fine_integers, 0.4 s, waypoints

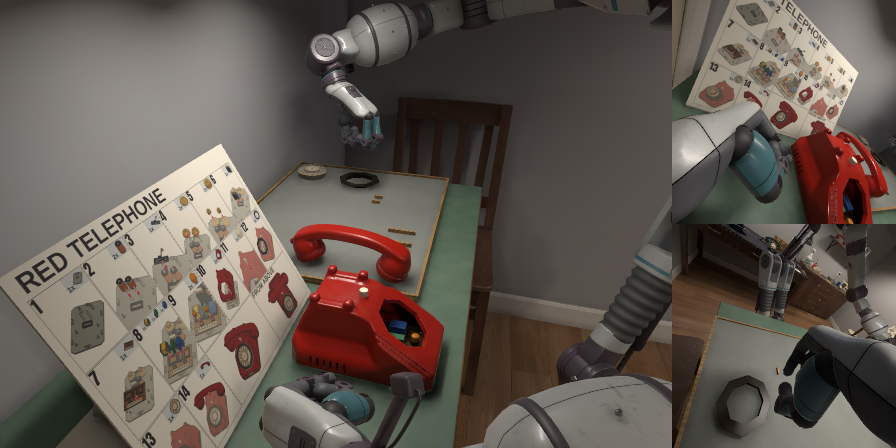R 453 -598 115, 1 2 -100, -42 91 1, 4, tips 24 41 133, 26 76 135, 8 54 92. L 774 87 47, -52 -74 -41, -84 54 8, 0, tips 29 -53 100, 26 -59 153, 8 -54 93. Base. Camera 924 523 503, -31 -84 -44, -94 34 1
45324,-59817,11540,-6725,30546,247,372,2380,4082,13310,2645,7580,13519,812,5408,9241,77355,8677,4684,10238,-17661,5512,0,2945,-5348,10017,2606,-5894,15332,836,-5397,9334,0,0,0

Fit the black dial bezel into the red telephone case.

43775,-63561,5685,-7537,30471,69,376,2421,4146,13289,2662,7549,13500,804,5413,9258,77374,8662,4660,10231,-17655,5508,0,2960,-5507,10008,2552,-5984,15364,834,-5396,9324,16,0,-1
